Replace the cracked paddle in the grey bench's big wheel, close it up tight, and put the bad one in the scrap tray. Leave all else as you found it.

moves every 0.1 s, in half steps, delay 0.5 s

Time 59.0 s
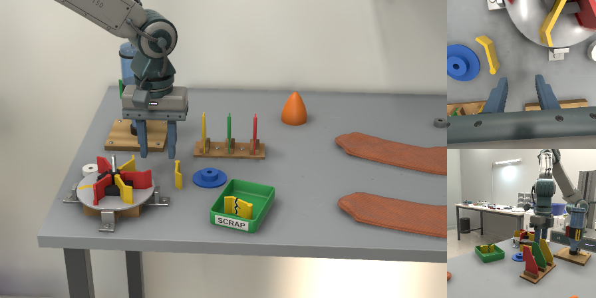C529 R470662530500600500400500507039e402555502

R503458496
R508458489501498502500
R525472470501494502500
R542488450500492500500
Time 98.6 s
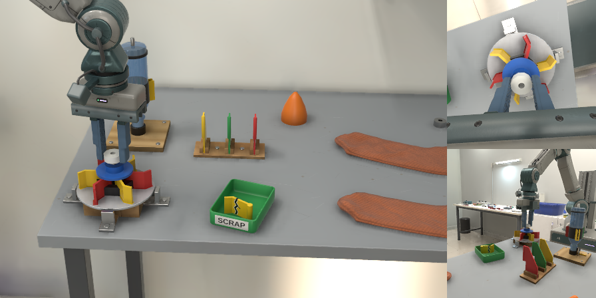C529 R455648503500600500406500535029e381541508

R500502500499614498500
R500502500497608499500
R500502500497582499500
R500502500497554499500
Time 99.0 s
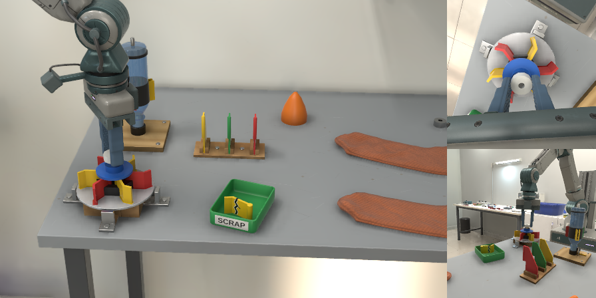C529 R455648503499600500463500593029e382540512

R500502500499540498500
R500502500499538498500
R500502500498538501500
R500502500498536501500
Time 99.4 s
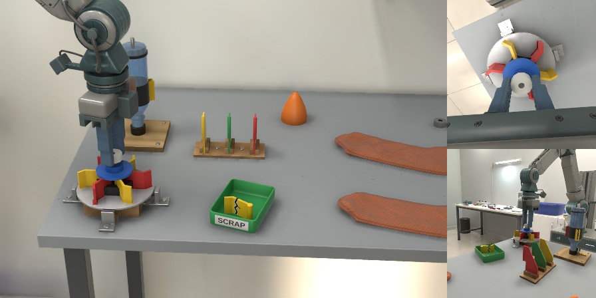C529 R455648503499600500540500592029e383540516

R500502500499536498500
R500502500500536500500
R500502500498536501500
R500502500498538501500
